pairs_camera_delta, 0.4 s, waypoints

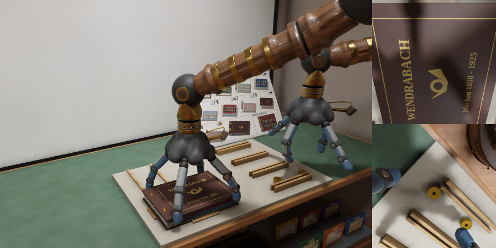R 365 88 971, 2 94 34, -87 18 -45, 112, tips 0 -72 179, 143 0 160, 0 60 179, -146 0 158. L 13 185 858, 2 94 33, 96 7 -26, 195, tips 0 123 170, 119 0 172, 1 -119 173, -121 1 172. Base. Camera 506, -2 -94 -34

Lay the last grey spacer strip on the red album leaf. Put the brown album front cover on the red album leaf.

R: position x=+0 y=+1 z=+0 grip=-35 thumb thumb_x=+0 thumb_y=+18 thumb_z=+0 index index_x=+3 index_y=+0 index_z=-2 middle middle_x=+0 middle_y=-20 middle_z=+0 ring ring_x=+0 ring_y=+0 ring_z=+0 | L: position x=+0 y=+3 z=+2 rotation rx=+0.1 ry=+0.0 rz=-0.1 thumb thumb_x=+1 thumb_y=-5 thumb_z=+2 index index_x=-11 index_y=+4 index_z=+4 middle middle_x=-7 middle_y=+12 middle_z=+5 ring ring_x=+14 ring_y=-6 ring_z=+5 | base forward=+0 left=+0 turn_left=+0.0
